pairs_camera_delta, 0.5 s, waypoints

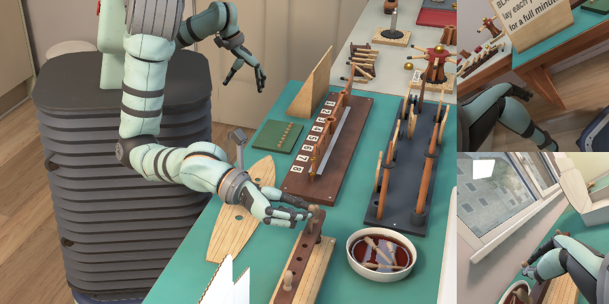R 129 97 1017, 99 14 7, -2 58 -81, 1, tips 13 30 105, 13 49 105, 5 37 59. L 41 -187 1727, -21 89 39, -98 -18 -12, 81, tips 13 10 103, 18 -89 104, 3 -90 105. Base. Camera 764, -1 -84 -54

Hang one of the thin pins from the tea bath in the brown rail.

R: position x=+0 y=+18 z=+12 grip=-1 thumb thumb_x=+1 thumb_y=+5 thumb_z=-1 index index_x=+1 index_y=-4 index_z=+0 middle middle_x=+0 middle_y=+0 middle_z=+0 | L: position x=+0 y=+0 z=+0 rotation rx=+0.2 ry=-0.1 rz=+0.1 | base forward=+0 left=+0 turn_left=+0.0
